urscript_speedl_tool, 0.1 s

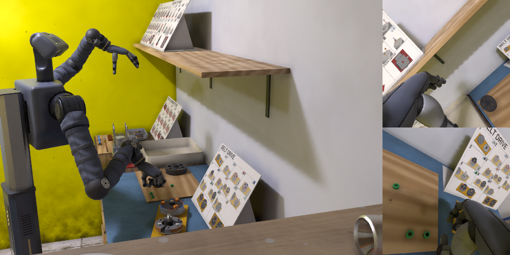R -180 745 1729, 0 100 0, 99 0 -16, 14, tips 17 27 106, 17 67 107, 6 44 74, -10 40 66, -21 39 60. L -332 236 2053, 23 97 10, -96 24 -12, 96, tips 15 12 123, 21 -106 124, 4 -106 125, -13 -107 122, -28 -104 102. Camera 1609, 0 26 97, 100 1 0

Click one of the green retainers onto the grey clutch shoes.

speedl(in_tool([0.029, -0.035, 0.082, -0.01, -0.04, 0.01]), a=5) # right
rq_move(219) # right
set_thumb([0.000, 0.000, 0.000]) # right
set_index([0.000, 0.000, 0.000]) # right
set_middle([0.000, 0.000, 0.000]) # right
set_ring([0.000, 0.000, 0.000]) # right
set_little([0.000, 0.000, 0.000]) # right
speedl(in_tool([0.000, 0.000, 0.000, 0.00, 0.00, 0.00]), a=5) # left
rq_move(0) # left
set_thumb([0.000, 0.000, 0.000]) # left
set_index([0.000, 0.000, 0.000]) # left
set_middle([0.000, 0.000, 0.000]) # left
set_ring([0.000, 0.000, 0.000]) # left
set_little([0.000, 0.000, 0.000]) # left
